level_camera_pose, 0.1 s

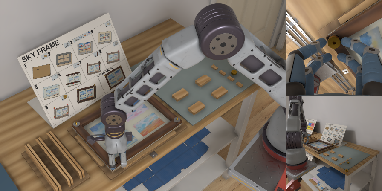R -85 1059 728, 0 100 0, -15 0 99, 29, tips 18 -23 147, 18 22 146, -18 14 144, -18 -13 144. Base. Camera 1919, 0 72 70, 100 0 0
R479765432500600500485500599029t500500500i500500500m500500500r500500500 B500500500

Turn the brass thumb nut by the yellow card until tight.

R478765434500600500439500579027t500501500m500506502r500493502
